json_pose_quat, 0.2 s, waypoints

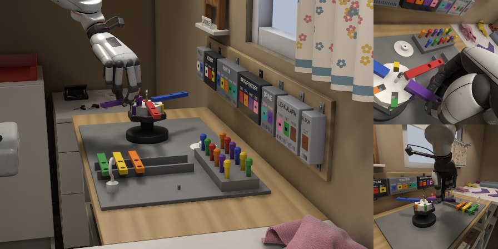R 494 -7 149, 1 -1 -100, 50 -86 1, 14, tips 22 49 176, 33 84 178, 9 84 178, -14 60 80, -31 59 73. Base. Camera 243 -1760 583, 23 93 -28, 97 -24 0
{"arm": {"position": [0.494, -0.007, 0.149], "rotation": [0.004, 0.966, 0.260, 0.002], "gripper": 0.014, "thumb": [0.022, 0.049, 0.176], "index": [0.033, 0.084, 0.178], "middle": [0.009, 0.084, 0.178], "ring": [-0.014, 0.060, 0.080], "little": [-0.031, 0.059, 0.073]}, "base": [0.000, 0.000, 0.000]}

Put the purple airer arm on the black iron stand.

{"arm": {"position": [0.494, -0.008, 0.143], "rotation": [0.005, 0.965, 0.263, 0.005], "gripper": 0.000, "thumb": [0.025, 0.078, 0.165], "index": [0.031, 0.069, 0.173], "middle": [0.008, 0.070, 0.171], "ring": [-0.015, 0.061, 0.080], "little": [-0.030, 0.059, 0.074]}}
